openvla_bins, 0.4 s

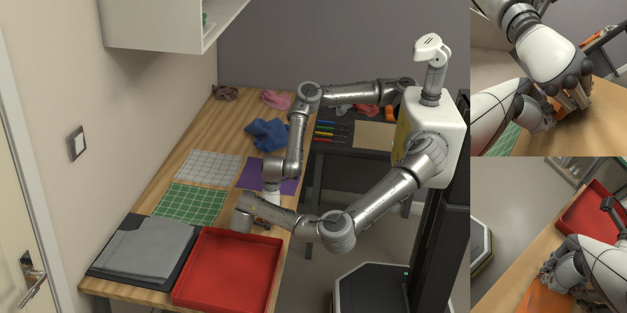R 150 239 1825, 7 55 83, -14 83 -53, 0, tips 17 38 134, 25 52 135, 6 51 135, -11 52 131. L 68 234 1835, 7 52 85, -13 85 -51, 0, tips 17 -40 134, 25 -54 136, 7 -54 135, -11 -52 131. Base. Camera 1195, 0 -85 -53

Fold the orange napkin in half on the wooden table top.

128 131 127 128 128 128 0 128 128 128 128 128 128 128 128 128 128 128 128 127 132 126 128 128 128 0 128 128 128 128 128 128 128 128 128 128 128 128 128 128 128
